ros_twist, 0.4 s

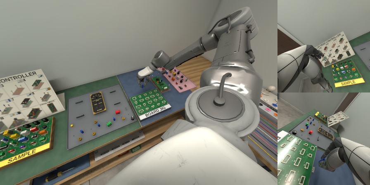R 516 -415 105, 2 4 -100, 46 88 4, 1, tips 16 37 134, 18 61 136, 7 49 70, -11 45 62. L 579 345 417, 0 0 -100, -100 0 0, 104, tips 9 10 133, 25 -112 135, 6 -113 135, -11 -113 131. Base. Head -39 48. Camera 116 -50 637, 51 -42 -75, -63 -77 0

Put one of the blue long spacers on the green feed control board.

right_twist: {linear: {x: 0.085, y: -0.207, z: 0.000}, angular: {x: 0.02, y: 0.00, z: -0.43}}
right_gripper: {position: 0.000}
right_thumb: {thumb_x: 0.000, thumb_y: 0.000, thumb_z: 0.000}
right_index: {index_x: 0.000, index_y: 0.000, index_z: 0.000}
right_middle: {middle_x: 0.000, middle_y: 0.000, middle_z: 0.000}
right_ring: {ring_x: 0.000, ring_y: 0.000, ring_z: 0.000}
left_twist: {linear: {x: 0.000, y: -0.001, z: 0.000}, angular: {x: 0.00, y: 0.00, z: 0.00}}
left_gripper: {position: 0.104}
left_thumb: {thumb_x: 0.000, thumb_y: 0.000, thumb_z: 0.000}
left_index: {index_x: 0.000, index_y: 0.000, index_z: 0.000}
left_middle: {middle_x: 0.000, middle_y: 0.000, middle_z: 0.000}
left_ring: {ring_x: 0.000, ring_y: 0.000, ring_z: 0.000}
cmd_vel: {linear: {x: 0.000, y: 0.000}, angular: {z: 0.000}}
head: {pan: 0.00, tilt: 0.00}
